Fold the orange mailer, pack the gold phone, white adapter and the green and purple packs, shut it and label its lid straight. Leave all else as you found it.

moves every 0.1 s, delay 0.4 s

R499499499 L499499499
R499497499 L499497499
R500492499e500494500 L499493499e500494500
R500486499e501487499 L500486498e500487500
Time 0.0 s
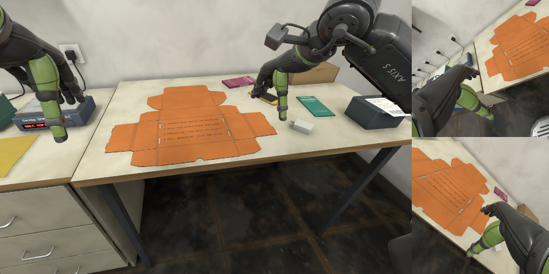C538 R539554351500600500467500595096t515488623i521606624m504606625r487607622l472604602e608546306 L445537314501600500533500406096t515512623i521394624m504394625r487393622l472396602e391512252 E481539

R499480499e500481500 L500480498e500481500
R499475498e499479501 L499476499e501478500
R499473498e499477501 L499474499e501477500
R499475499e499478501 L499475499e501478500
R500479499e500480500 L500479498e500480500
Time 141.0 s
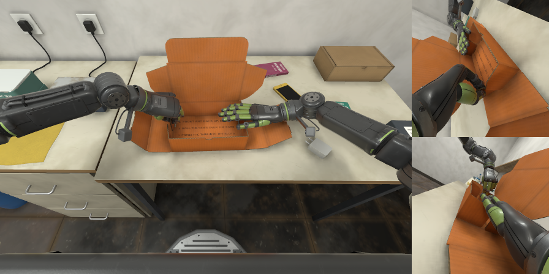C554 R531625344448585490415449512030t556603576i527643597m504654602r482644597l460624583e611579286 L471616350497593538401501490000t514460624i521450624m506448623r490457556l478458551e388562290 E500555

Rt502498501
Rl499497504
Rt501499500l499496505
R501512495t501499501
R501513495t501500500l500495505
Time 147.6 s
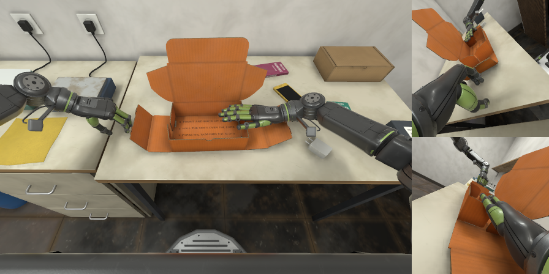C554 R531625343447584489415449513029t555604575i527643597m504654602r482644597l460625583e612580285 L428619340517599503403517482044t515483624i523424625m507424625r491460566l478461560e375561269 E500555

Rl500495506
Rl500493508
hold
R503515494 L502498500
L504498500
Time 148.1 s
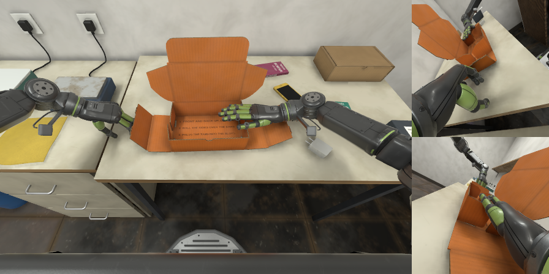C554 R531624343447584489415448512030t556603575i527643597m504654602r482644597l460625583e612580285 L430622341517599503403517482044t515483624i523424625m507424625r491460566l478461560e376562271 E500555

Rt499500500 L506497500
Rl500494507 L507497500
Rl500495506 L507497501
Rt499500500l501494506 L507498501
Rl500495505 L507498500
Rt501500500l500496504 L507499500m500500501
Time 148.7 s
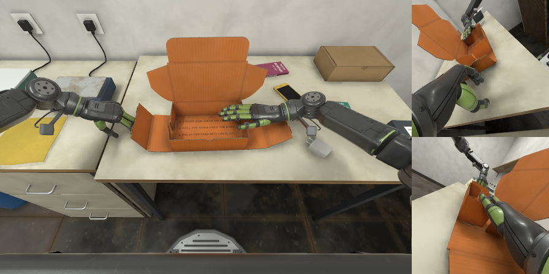C554 R531624344447584490415449512030t557603575i527643597m504654602r482644597l460623585e612580285 L432621341517599503403517482044t515483624i523424625m507424625r491460566l478461560e376562271 E500555

Rt502499501l500495504 L507499500
Rt501499501l500495504 L507500500500500501500
Rt499499502l500495505 L506500500
R501514495l500495505 L506500500499501501500
Rl500496504 L507500500
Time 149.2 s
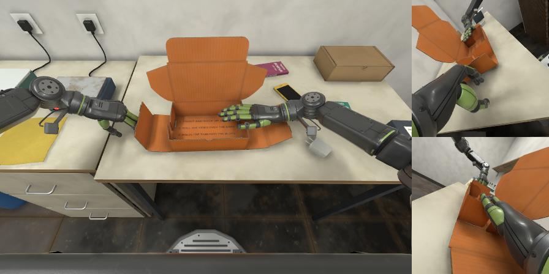C554 R531624343447584489415449512029t556604573i527643597m504654602r482644597l460623585e612580285 L435620341517599503403517482044t515483624i523424625m507424625r491460566l478461560e376562272 E500555

L507501500
Rt500498503l500497504 L507501500500500501500
L506501500
Rt500498503l499497504 L507500500500501501500m499500499
Rt500498503 L507500500500501501500
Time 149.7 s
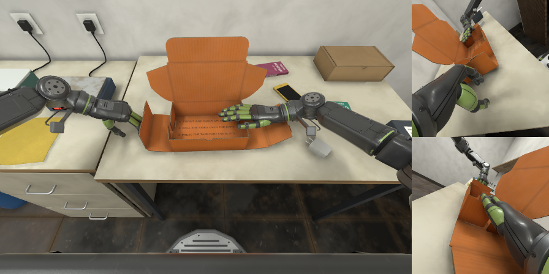C554 R531625343447584488415449513028t554605573i527643597m504654602r482644597l461620586e611580285 L438621341516599502403516483044t515483624i523424625m506424626r491460566l478461560e377562274 E500555

L507500500
Rt499499502l499495506 L507500500500500501500m500499500
L507500501m500497501
L507499501500501499500
R502514494l499496505 L507498501500502498500m501494501
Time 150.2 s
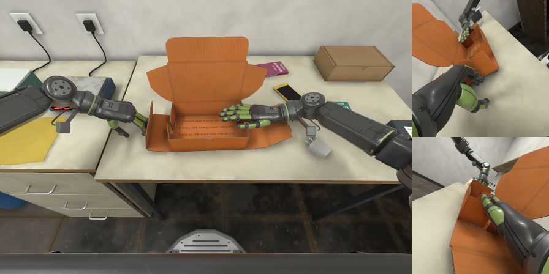C554 R531625343447584488415449513029t552604575i527643597m504654602r482644597l461623585e611580285 L441621341514599502402515484043t515483624i523424625m506425625r491460566l478461560e378563275 E500555

L506497501500502498500m501493501
L506496500m501491501
L506495500500501500500m501490502
Rt500500501l500494507 L507494500i500498500
L507494500500502500500m501490502
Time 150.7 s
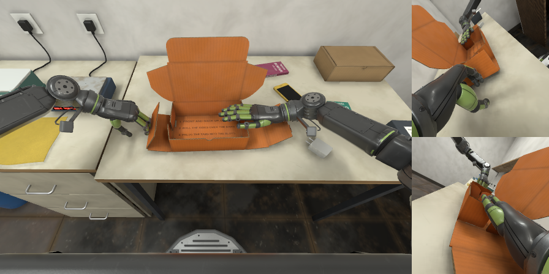C554 R531624343447584489415448513029t551604575i527643597m504654602r482644597l460624584e612580285 L443621342516599502402516485042t515483624i523425625m506428624r491460566l478461560e379563276 E500555

Rl500493507 L506494500i501497501
Rt500499500l500493508 L506495500i501496501m500491501
Rt499500500 L507495500m500491501
Rt498500501 L507495499500502500500
L508496500i501495500m500491501
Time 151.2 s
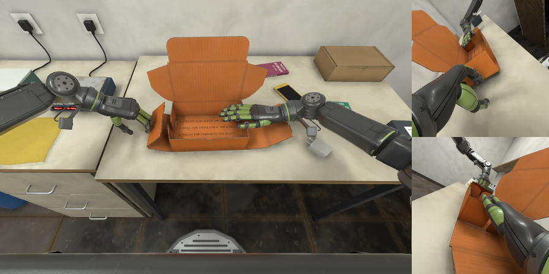C554 R532624343447584489415449512028t552605575i527643597m504654602r482644597l460624584e612580285 L444618342517599502402517487043t515483624i523426625m507425625r491460566l478461560e379563277 E500555

Rt498501501l501494507 L508496500
L501500500500500500500m500490502
Rt499500500 Li500494501
Rt498500500
Rt499500500l501493507
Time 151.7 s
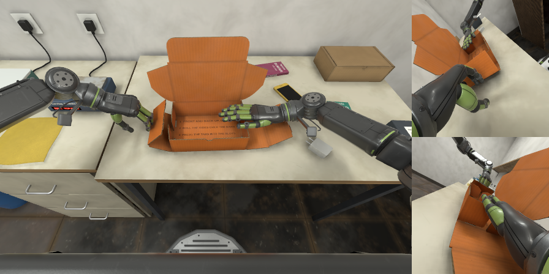C554 R532624343447584489415448512028t551605575i527643597m504654602r482644597l459623585e612580285 L446615342518598502402518488043t515483624i524425625m506425625r491460566l478461560e380562278 E500555

Rt502499500 Li500497500m500493501
Rt501499501l501494506
R502514495l501495505 Li500498500m500494501
Rl501495505
L504501500
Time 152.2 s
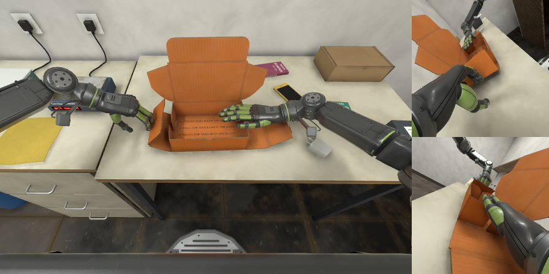C554 R532624343447584489415449512027t550606574i527643597m504654602r482644597l460622586e612580285 L445615342518598502402518488046t515483624i524423626m506422626r491460566l478461560e379562277 E500555

Rt500499502l500495506 L507498501500501501500m500495501
Rt499499502l500495505 L512494501
L516491502499502501500
Rl499496505 L518490502499503501500i500498500m500496501
Rt499500501l499498503 L518492502500503501500t501495500i500501500m500501500
L519493501500503499500t501490499i500504500m500503500r499500497l501500498
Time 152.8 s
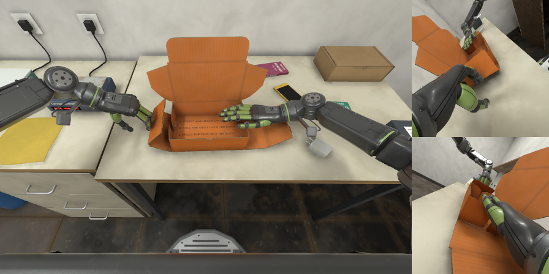C554 R532624343447584489415449513028t551605574i527643597m504654602r482644597l461622586e612580285 L447614342518598502402518488044t515483624i524425625m506424625r491460566l478461560e380562278 E500555

R502515495t499500501 L520493501500504497500t501486498i500505499m500504499
L520493501500504494500t500499500i500499501m500498501r500500501l500500501
L521494501500502491500r500500502l500500502
Rt500499501 L520495501500501490500t499504501i500498501m500498502
L520496500500501489500t500498500l501500500
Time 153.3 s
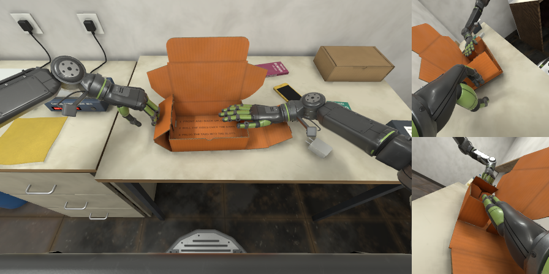C554 R531625343447584489415449512028t550606574i527643597m504654602r482644597l460623585e612580285 L454609343519598502402519493031t515477624i523431625m506430624r490460564l479461559e382562281 E500555

L520497500500500488500t501490498i500503499m500504499r500500498l500500498e504509502
L520500500500500486500t502479494i499508498m500509497r500500497
Rt500500501 L519504500501500484500t503470489i499511497m500512495r500500497l501500497
L516509500501500483500t502477491m500510497r500500497
L511512501500500483500t501490497i500503500m500506499r500500497l501499498
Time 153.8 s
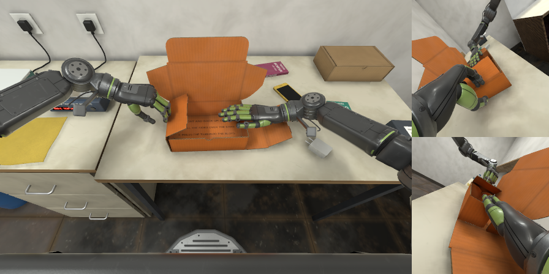C554 R531625343447584489415448512028t549606574i527643597m504654602r482644597l460623585e612580285 L464606343536593501407536496028t515475624i523433624m506432625r490460566l479461560e385566284 E500555

Rt500499501 L507510500500500489500t498522508i502491504m500490506r500500502l500500502
Rt502499501 L506509500t497527509m500488506r500500502l500501502
Lt497531508i501493502m500487506r500501503l500501503
Rt501499501l499494506 Lt499514502m500492503r500500502l500500502
Rt502498501 Lt500498499
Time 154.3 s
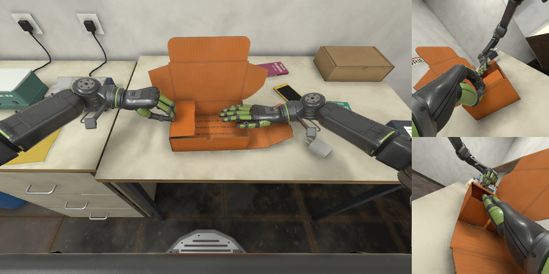C554 R532625343447584489415449512027t550606574i527643597m504654602r482644597l460623585e612580285 L471607344562579502421562497000t517452617i522442622m506443621r490460561l479460556e387576283 E500555

Rt503498501 Lt501493499m500502499r500499501
Rt502499501l499495506 Lt500491499m500507498
Rt501499501l499496505 L503502501500500507500t501491498i500502499
L506502501500500515500t501490498i499504499m500506498r500500498l500500498
Rt500499501 L506501501499500520500
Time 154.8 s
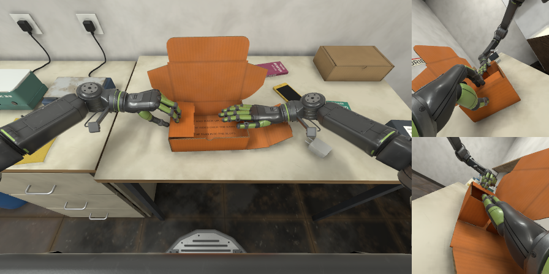C554 R531625343447584489415448512028t550605574i527643597m504654602r482644597l460622586e611580285 L472608344562578502422562497031t515478625i524434625m506429627r490460565l479461560e388578282 E500555

Rt500499502l499495506 L506502501499500520500
Rt499499502 L506502501500500520500i500501500m500502499l501500499
Rl499494507 L505503501500500520500t500494498r500499499
Rt499500501l500492508 L505504501499500521500
Rt499500501l500492509 L506506500499500521500l500500499
